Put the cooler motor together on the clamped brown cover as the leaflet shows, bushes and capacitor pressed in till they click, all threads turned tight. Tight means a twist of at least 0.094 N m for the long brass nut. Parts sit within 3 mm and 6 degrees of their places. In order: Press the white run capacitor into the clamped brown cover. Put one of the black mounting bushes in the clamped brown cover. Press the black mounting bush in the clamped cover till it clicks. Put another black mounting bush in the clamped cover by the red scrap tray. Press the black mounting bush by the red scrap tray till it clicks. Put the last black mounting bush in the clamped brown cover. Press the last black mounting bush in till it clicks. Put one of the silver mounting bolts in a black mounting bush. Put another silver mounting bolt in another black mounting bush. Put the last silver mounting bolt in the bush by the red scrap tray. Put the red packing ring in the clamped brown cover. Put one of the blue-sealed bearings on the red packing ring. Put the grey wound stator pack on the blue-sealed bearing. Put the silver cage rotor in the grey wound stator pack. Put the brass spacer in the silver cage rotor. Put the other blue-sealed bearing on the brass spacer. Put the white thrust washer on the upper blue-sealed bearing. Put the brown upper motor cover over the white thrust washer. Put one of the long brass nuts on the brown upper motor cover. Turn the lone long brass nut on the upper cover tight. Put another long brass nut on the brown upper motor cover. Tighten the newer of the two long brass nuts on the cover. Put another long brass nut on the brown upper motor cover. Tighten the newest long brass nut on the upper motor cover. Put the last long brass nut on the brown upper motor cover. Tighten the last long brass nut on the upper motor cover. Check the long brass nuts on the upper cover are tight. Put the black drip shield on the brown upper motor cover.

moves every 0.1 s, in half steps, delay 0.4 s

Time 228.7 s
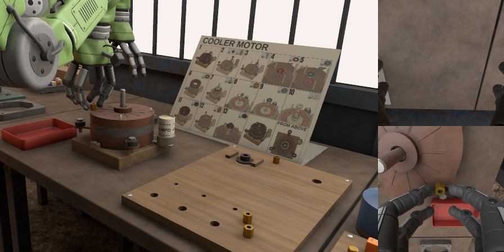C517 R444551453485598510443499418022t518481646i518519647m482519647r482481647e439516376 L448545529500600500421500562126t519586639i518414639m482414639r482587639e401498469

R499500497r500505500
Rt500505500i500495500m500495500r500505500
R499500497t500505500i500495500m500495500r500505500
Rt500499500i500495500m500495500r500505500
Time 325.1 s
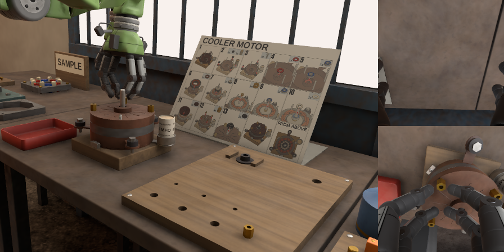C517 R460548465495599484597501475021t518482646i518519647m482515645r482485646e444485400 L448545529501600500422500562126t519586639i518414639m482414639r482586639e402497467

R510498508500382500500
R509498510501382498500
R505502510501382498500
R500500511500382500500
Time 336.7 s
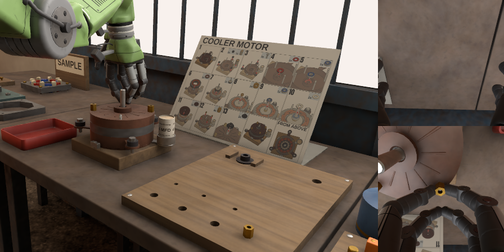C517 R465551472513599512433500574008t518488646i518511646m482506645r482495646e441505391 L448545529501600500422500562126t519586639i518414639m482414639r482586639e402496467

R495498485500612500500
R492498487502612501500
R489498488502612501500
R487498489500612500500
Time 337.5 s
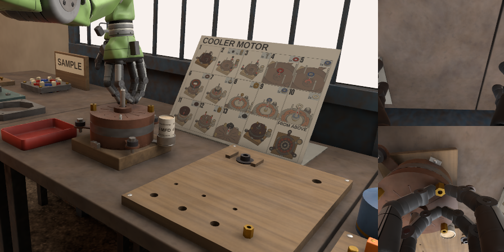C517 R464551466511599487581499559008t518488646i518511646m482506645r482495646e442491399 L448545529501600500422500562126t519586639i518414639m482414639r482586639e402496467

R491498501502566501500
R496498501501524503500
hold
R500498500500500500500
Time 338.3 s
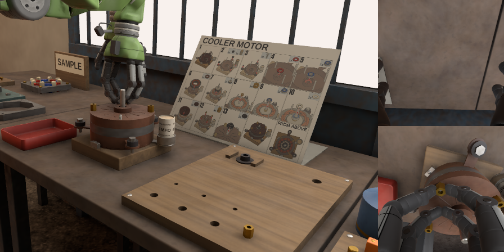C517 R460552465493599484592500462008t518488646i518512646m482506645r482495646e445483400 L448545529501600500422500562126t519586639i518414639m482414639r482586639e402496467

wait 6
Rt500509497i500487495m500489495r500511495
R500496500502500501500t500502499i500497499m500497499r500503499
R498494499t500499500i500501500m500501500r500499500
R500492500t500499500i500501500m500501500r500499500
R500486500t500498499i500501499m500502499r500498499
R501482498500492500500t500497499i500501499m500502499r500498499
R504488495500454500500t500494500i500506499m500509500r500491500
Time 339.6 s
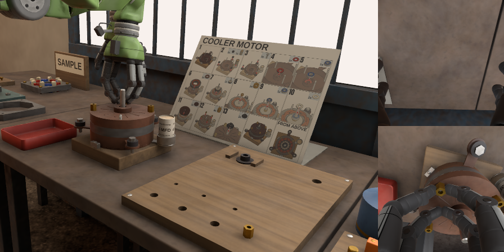C517 R460551465494598484592500462009t518487647i518512647m482507646r482495646e445482401 L448545529501600500422500562126t519586639i518414639m482414639r482586639e402496467

R508494494500412500500t500496501i500505500m500509501r500489501
R512498496500394500500m500508501
R513500500500390500500m500504501
R512500502501390498500r500498500
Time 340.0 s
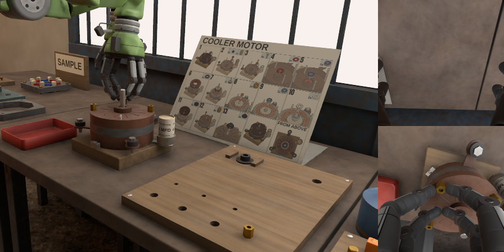C517 R460548466495599484595500468014t518484646i518515646m482509645r482492645e444482401 L448545529501600500422500562126t519586639i518414639m482414639r482586639e402496467

R511500504501388498500t501500500
R508498507500390500500r500499500
R506498508500390500500
R505498510500388500500
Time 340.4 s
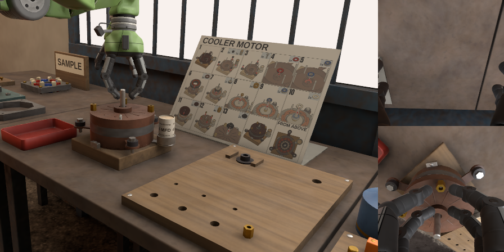C517 R463548466506599484594500534022t518481647i518519646m482518646r482482646e443486400 L448545529501600500422500562126t519586639i518414639m482414639r482586639e402496467

R502500511501388498500
R499500510501390498500
R497500509500390500500
R495498509500390500500
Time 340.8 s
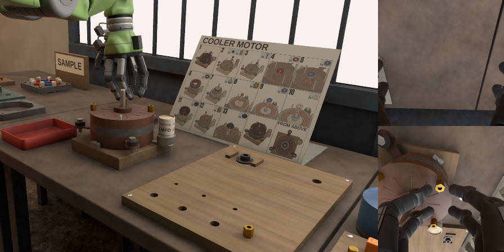C517 R465548468516599496529500596022t519481647i518519646m482518647r482481646e440495395 L448545529501600500422500562126t519586639i518414639m482414639r482586639e402496467

R490500509501390498500
R487512506501388498500
R488518504500396500500
R494512500500436500500
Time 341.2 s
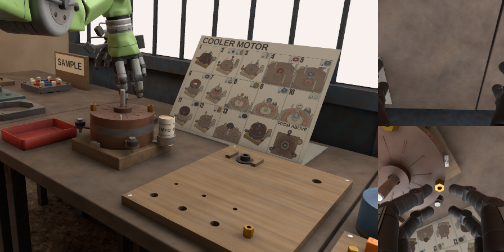C517 R465549471515599508458500591022t519481647i518519646m482518647r482481646e440499391 L448545529501600500422501562126t519586639i518414639m482414639r482586639e402496467

R496504499500476500500
R499500497
Re502530505
Re501528504
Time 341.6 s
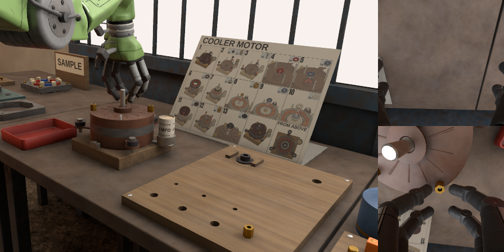C517 R463551473506598517405500533022t519481647i518519646m482518647r482481646e441504389 L448545529501600500422500562126t519586639i518414639m482414639r482586639e402496467

hold
hold
Rt500503500i500498501m500497500r500502500e500510500
Rt500505500i500496501m500495500r500505500
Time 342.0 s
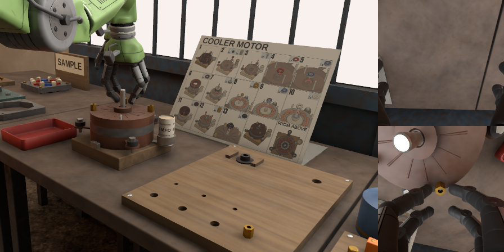C517 R462551474504598517403500522022t519481647i518519646m482518647r482481646e442506389 L448545529501600500422500562126t519586639i518414639m482414639r482586639e402496467

Rt500505500m500495500
R499498497t500505500i500494500m500495500r500505500
Rt500505500i500494500m500495500r500505500
Rt500501500i500494500m500495500r500505500
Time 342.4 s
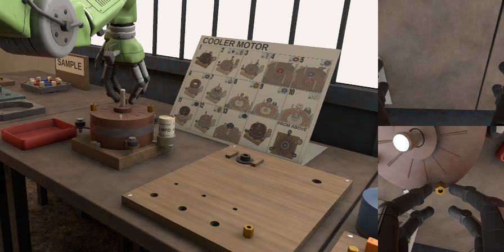C517 R463551474504598517403500523021t519482647i518519646m482518647r482481646e442507390 L448545529501600500422500562126t519586639i518414639m482414639r482586639e402496467

Rt500500499i500499499m500495500r500505500
Rm500495500r500505500
Rm500495500r500505500
Rt500506498i500492497m500493497r500507497
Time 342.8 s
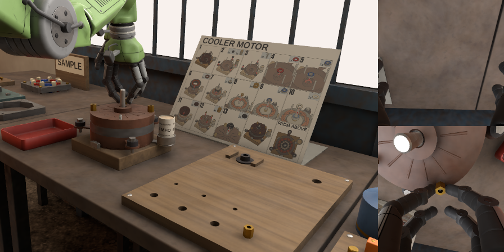C517 R463551473504598517403500522010t519487647i518513647m482512647r482487647e442507390 L448545529501600500422500562126t519586639i518414639m482414639r482586639e402496467

Rt500518492i500475488m500478487r500522487
Rt500527485i500462476m500465474r500535475
R501498496502506501500t500530482i500459471m500462470r500538471
R504498495500538500500
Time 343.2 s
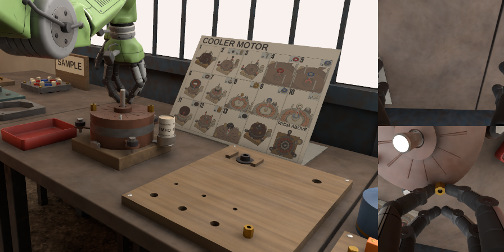C517 R463551474504598517403500523009t519487646i518512646m482506647r482494646e442507390 L448545529501600500422500562126t519586639i518414639m482414639r482586639e402496467

R507498492500572500500
R508498490500588500500
R506498489500584500500
R503498491500554500500
hold
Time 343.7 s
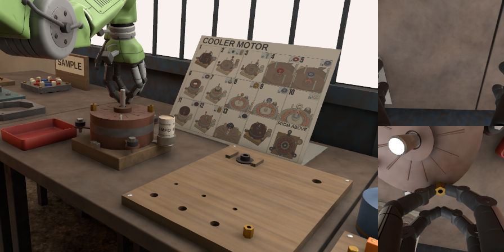C517 R463552473507598516409500541006t519489646i518511646m482504645r482495645e441506390 L448545529501600500422500562126t519586639i518414639m482414639r482586639e402496467

hold
hold
hold
hold
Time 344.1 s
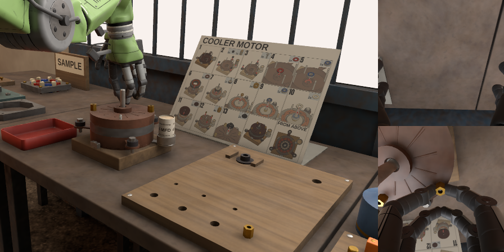C517 R465552472514598511438499579006t519489646i518511646m482504645r482495645e440504390 L448545529501600500422500562126t519586639i518414639m482414639r482586639e402496467

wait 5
R500498494500528500500
R501498490500554500500
R500498489500564500500
R500498489500562500500
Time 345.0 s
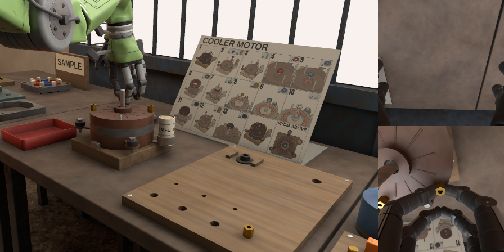C517 R465552472514598511439499579006t519489646i518511646m482504645r482495645e440504390 L448545529501600500422500562126t519586639i518414639m482414639r482586639e402496467

R499498491500538500500
R498498495500514500500
hold
hold
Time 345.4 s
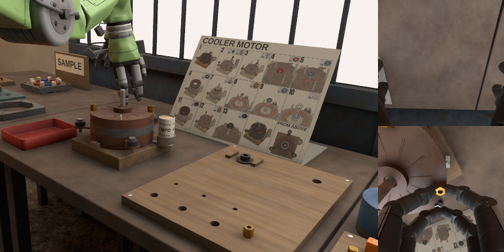C517 R466552470517598504477500597006t519489646i518511646m482504645r482495645e440501392 L448545529500600500422500562126t519586639i518414639m482414639r482586639e402496467

hold
hold
R498498495499526502500
R497498490499554502500
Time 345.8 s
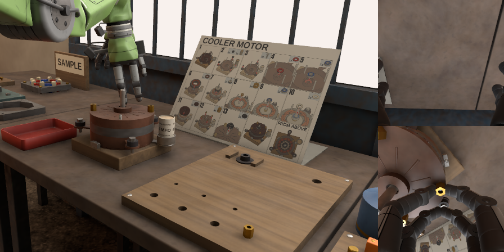C517 R466552470518598503484500599006t519489646i518511646m482504645r482495645e440501393 L448545529501600500422500562126t519586639i518414639m482414639r482586639e402496467

R496498488500566500500
R495498490500562500500
R496498492502538501500
R497498497502514501500
hold
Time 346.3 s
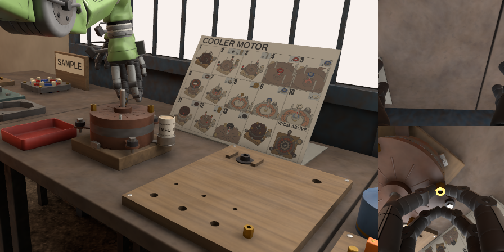C517 R466552469517598498509500600006t519489646i518511646m482504645r482495645e440499394 L448545529501600500422500562126t519586639i518414639m482414639r482586639e402496467

hold
R494498494499542502500
R493498489499578502500
R494498492500558500500
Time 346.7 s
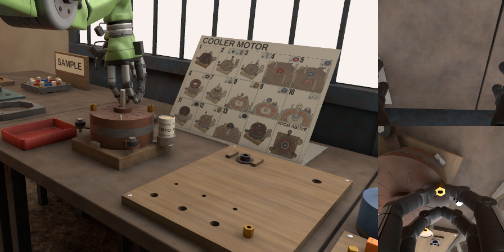C517 R466552468517598495533499594006t518489646i518511646m482504645r482495645e440497395 L448545529501600500422500562126t519586639i518414639m482414639r482586639e402496467

R495498496500522500500
hold
Re500516500
Re500516500
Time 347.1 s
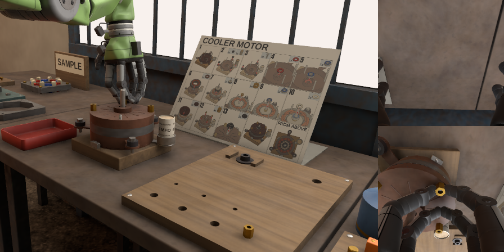C517 R465552466514598489564500577006t517488646i518511646m482504645r482495645e441493397 L448545529501600500422500562126t519586639i518414639m482414639r482586639e402496467

Ri499460472
Ri499460472
Rt501522488i499468481m500470480r500530481
R498496499t501508497i500488495m500489495r500511495
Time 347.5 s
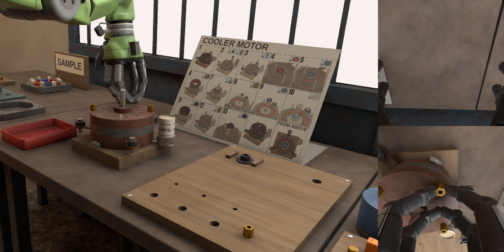C517 R465552466513598489565500576006t517489646i518511646m482504645r482495645e441493398 L448545529501600500422500562126t519586639i518414639m482414639r482586639e402496467

R498494499t500499500i500500501m500501500r500499500
R498490499t500499500i500501500
R501482498t500499499i500501499m500501499r500499499
R507466492503498499500t500499499i500501499m500501499r500499499
R520454484501492498500t500495500i500505500m500507500r500493500
R551460463500478500500t501495501m500511501r500490501
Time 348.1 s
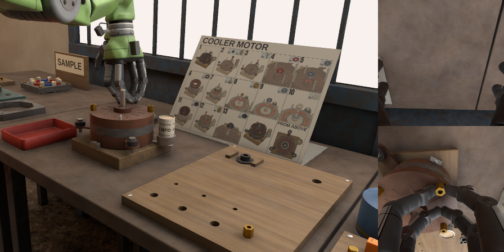C517 R465551466513598488566500576009t517487646i518512647m482506646r482494646e441494398 L448545529501600500422500562126t519586639i518414639m482414639r482586639e402496467

R579476443499466502500t501497500i500504500r500491501
R592498426498460499500t501499500i500502500m500506501
R589514417498456499500
R582524410498456499500i500501500m500502500
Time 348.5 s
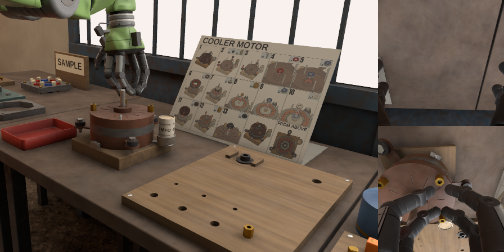C517 R467545465514598490563499577014t517484646i518514646m482508645r482491645e442492396 L448545529501600500422501562126t519586639i518414639m482414639r482586639e402496467

R579528409498456499500r500499500
R574532409501458498500
R571536406501458498500
R567536405498458499500
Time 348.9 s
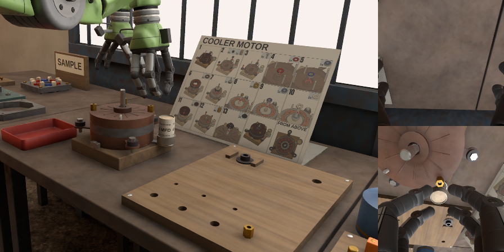C517 R487544449516599495535499594021t518481646i518518646m482518647r482482646e446499381 L448545529501600500422501562126t519586639i518414639m482414639r482586639e402496467

R566534402498456499500
R562532401499456497500
R557532399499456497500
R552528395499456497500
